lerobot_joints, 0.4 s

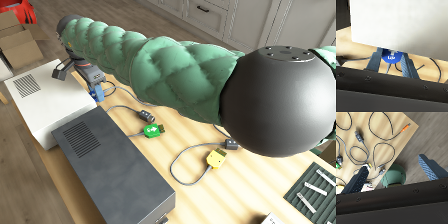R joints 100 38 -87 91 -83 98 -126, 848 -173 274, 0 0 -100, 0 -100 0, 110. L joints 96 22 -109 69 101 -76 90, 973 105 55, 1 1 -100, 71 -71 0, 39. Torso joints 639. Camera 693 593 556, 7 -65 -76, -100 -9 -2
{"right_j1.pos": 99.7, "right_j2.pos": 38.3, "right_j3.pos": -87.4, "right_j4.pos": 91.4, "right_j5.pos": -82.6, "right_j6.pos": 98.1, "right_j7.pos": -126.2, "right_grip.pos": 100, "left_j1.pos": 96.5, "left_j2.pos": 22.5, "left_j3.pos": -109.2, "left_j4.pos": 69.0, "left_j5.pos": 100.7, "left_j6.pos": -76.2, "left_j7.pos": 89.6, "left_grip.pos": 35, "t1.pos": 638.8}

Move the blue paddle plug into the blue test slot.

{"right_j1.pos": 99.7, "right_j2.pos": 38.3, "right_j3.pos": -87.4, "right_j4.pos": 91.5, "right_j5.pos": -82.6, "right_j6.pos": 98.1, "right_j7.pos": -126.1, "right_grip.pos": 100, "left_j1.pos": 98.0, "left_j2.pos": 24.5, "left_j3.pos": -110.0, "left_j4.pos": 75.6, "left_j5.pos": 100.9, "left_j6.pos": -75.3, "left_j7.pos": 93.5, "left_grip.pos": 27, "t1.pos": 638.9}
